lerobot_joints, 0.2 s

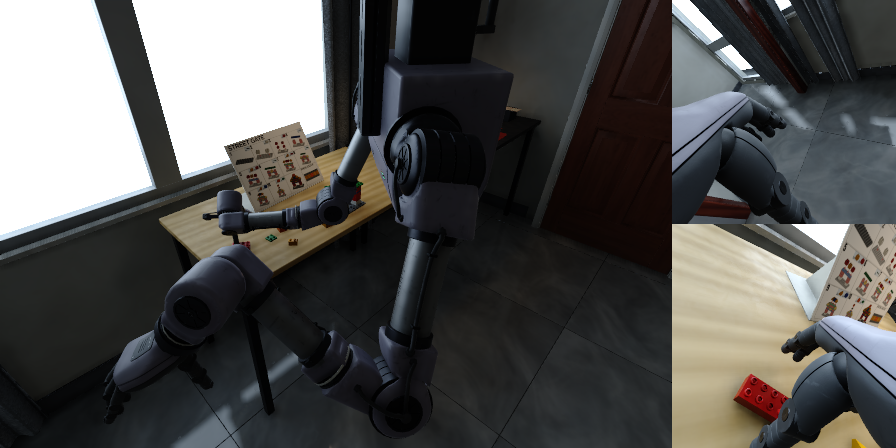R joints 17 1 71 -36 -87 89, 496 -385 56, 0 0 -100, 4 -100 0, 96, tips 15 -9 124, 26 105 125, 5 105 125, -11 40 66, -27 37 60. L joints 8 26 131 23 -99 17, 460 340 288, 0 0 -100, -100 0 0, 96, tips 15 12 123, 26 -105 124, 5 -106 125, -16 -106 122, -40 -102 103. Torso joints 533. Base. Camera 219 676 789, -6 -83 -55, -100 8 -1
{"right_j1.pos": 16.9, "right_j2.pos": 1.0, "right_j3.pos": 70.9, "right_j4.pos": -36.1, "right_j5.pos": -86.7, "right_j6.pos": 89.2, "right_grip.pos": 100, "right_thumb_x.pos": 14.9, "right_thumb_y.pos": -9.0, "right_thumb_z.pos": 123.8, "right_index_x.pos": 25.9, "right_index_y.pos": 104.8, "right_index_z.pos": 124.7, "right_middle_x.pos": 5.0, "right_middle_y.pos": 105.3, "right_middle_z.pos": 125.4, "right_ring_x.pos": -11.3, "right_ring_y.pos": 39.8, "right_ring_z.pos": 66.1, "right_little_x.pos": -26.9, "right_little_y.pos": 37.2, "right_little_z.pos": 59.5, "left_j1.pos": 8.3, "left_j2.pos": 26.3, "left_j3.pos": 131.2, "left_j4.pos": 23.2, "left_j5.pos": -99.0, "left_j6.pos": 17.2, "left_grip.pos": 100, "left_thumb_x.pos": 15.0, "left_thumb_y.pos": 12.0, "left_thumb_z.pos": 123.1, "left_index_x.pos": 25.9, "left_index_y.pos": -105.4, "left_index_z.pos": 124.4, "left_middle_x.pos": 5.0, "left_middle_y.pos": -106.2, "left_middle_z.pos": 125.3, "left_ring_x.pos": -16.1, "left_ring_y.pos": -106.3, "left_ring_z.pos": 121.7, "left_little_x.pos": -39.7, "left_little_y.pos": -102.0, "left_little_z.pos": 103.2, "t1.pos": 533.5, "forward.pos": 0.0, "left.pos": 0.0, "turn_left.pos": 0.0}

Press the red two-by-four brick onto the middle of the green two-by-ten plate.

{"right_j1.pos": 16.9, "right_j2.pos": 1.0, "right_j3.pos": 70.2, "right_j4.pos": -36.1, "right_j5.pos": -86.1, "right_j6.pos": 89.6, "right_grip.pos": 83, "right_thumb_x.pos": 14.9, "right_thumb_y.pos": 3.7, "right_thumb_z.pos": 124.3, "right_index_x.pos": 24.8, "right_index_y.pos": 95.5, "right_index_z.pos": 125.2, "right_middle_x.pos": 5.0, "right_middle_y.pos": 95.2, "right_middle_z.pos": 125.5, "right_ring_x.pos": -11.1, "right_ring_y.pos": 39.8, "right_ring_z.pos": 66.6, "right_little_x.pos": -26.9, "right_little_y.pos": 37.3, "right_little_z.pos": 59.8, "left_j1.pos": 8.3, "left_j2.pos": 26.3, "left_j3.pos": 131.2, "left_j4.pos": 23.2, "left_j5.pos": -99.0, "left_j6.pos": 17.2, "left_grip.pos": 100, "left_thumb_x.pos": 15.0, "left_thumb_y.pos": 12.0, "left_thumb_z.pos": 123.1, "left_index_x.pos": 25.9, "left_index_y.pos": -105.4, "left_index_z.pos": 124.4, "left_middle_x.pos": 5.0, "left_middle_y.pos": -106.2, "left_middle_z.pos": 125.3, "left_ring_x.pos": -16.1, "left_ring_y.pos": -106.3, "left_ring_z.pos": 121.7, "left_little_x.pos": -39.7, "left_little_y.pos": -102.0, "left_little_z.pos": 103.2, "t1.pos": 533.5, "forward.pos": 0.0, "left.pos": 0.0, "turn_left.pos": 0.0}
